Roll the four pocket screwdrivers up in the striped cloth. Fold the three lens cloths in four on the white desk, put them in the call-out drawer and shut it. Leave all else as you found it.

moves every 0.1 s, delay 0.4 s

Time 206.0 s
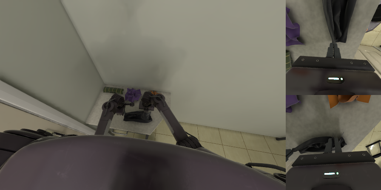C558 R508684328500600500599500484008e551618254 L461686326502600500489500401002e445623239 E509557

R500498497 L500497498
R496485487 L498487491
R494471476 L496476483
R492465470 L496470479
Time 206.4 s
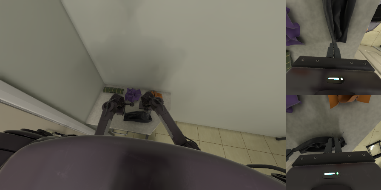C558 R508684328500600500599500484008e550620250 L461686326502600500489500401002e445623239 E509557

R491464469 L496469478
R491464470e499502482 L496469479
R491464471 L495470480e511495483
R492465469 L495469478e503494480
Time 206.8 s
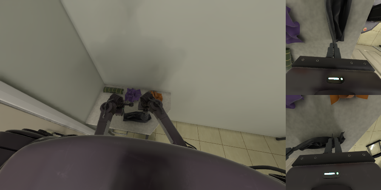C558 R506678323500600501599500484008e549621243 L460680323502600500489500401002e447622234 E509557

R494464467 L496467474e496493477
R496466468 L497468472e493492477
R496468470e507500495 L497471474e491492480
R497477478e515501504 L498478481e491494487
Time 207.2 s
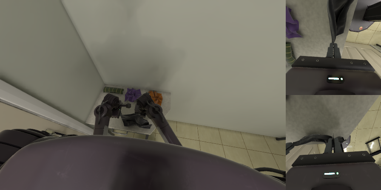C558 R502662310500600501599500484008e549623235 L458667315502600500489501401002e453620226 E509557

R499490490e510501506 L499490492
Re502500503
hold
hold
